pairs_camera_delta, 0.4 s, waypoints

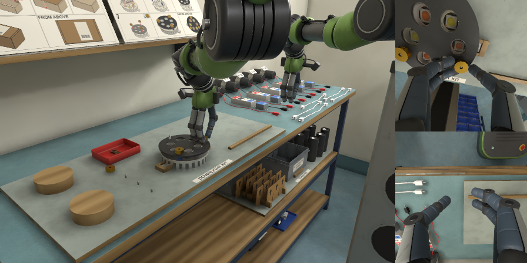R 326 -123 1080, 0 93 37, -59 30 -75, 36, tips 0 -27 146, 12 26 147, -12 26 147. L 19 11 895, -2 94 34, 55 -28 79, 24, tips 0 22 145, 12 -20 147, -12 -20 146. Base. Camera 425, 0 -93 -38

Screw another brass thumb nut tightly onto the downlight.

R: position x=+0 y=+0 z=+0 grip=+1 thumb thumb_x=+0 thumb_y=-1 thumb_z=+0 index index_x=+0 index_y=+0 index_z=+0 middle middle_x=+0 middle_y=+0 middle_z=+0 | L: position x=-1 y=-2 z=+3 rotation rx=+1.6 ry=-33.4 rz=-13.0 grip=-7 thumb thumb_x=+0 thumb_y=-2 thumb_z=+0 index index_x=+0 index_y=+6 index_z=+0 middle middle_x=+0 middle_y=+5 middle_z=+0 | base forward=+0 left=+0 turn_left=+0.0
